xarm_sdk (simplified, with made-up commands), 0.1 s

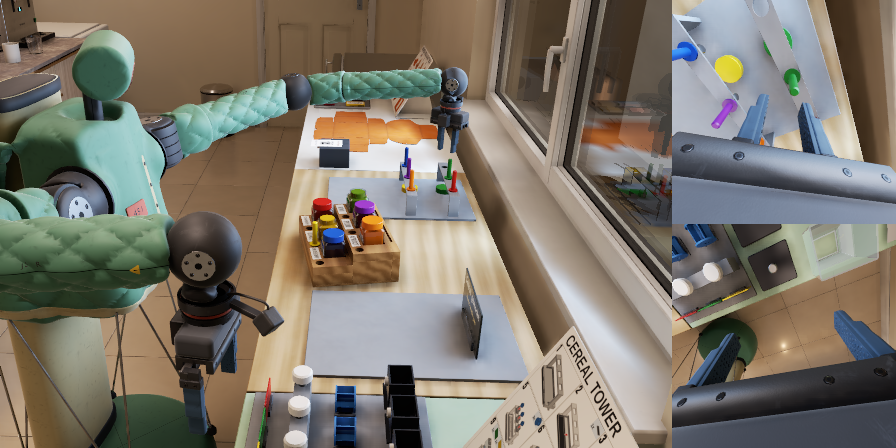R 564 -685 293, 0 0 -100, 0 -100 0, 110. L 844 713 181, 0 0 -100, 87 -50 -1, 36. Base. Camera 825 -1337 860, -14 89 -43, 99 17 2
right.set_servo_cartesian([564.1, -685.1, 292.6, -180.0, 0.1, -0.1])
right.set_gripper_position(850)
left.set_servo_cartesian([843.7, 712.7, 180.9, -179.7, 0.0, 60.2])
left.set_gripper_position(276)
base.move(0.0, 0.0, 0.0)

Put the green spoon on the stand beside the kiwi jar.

right.set_servo_cartesian([564.0, -685.2, 292.1, -180.0, 0.1, -0.1])
left.set_servo_cartesian([847.0, 712.4, 177.8, -179.7, 0.1, 37.0])
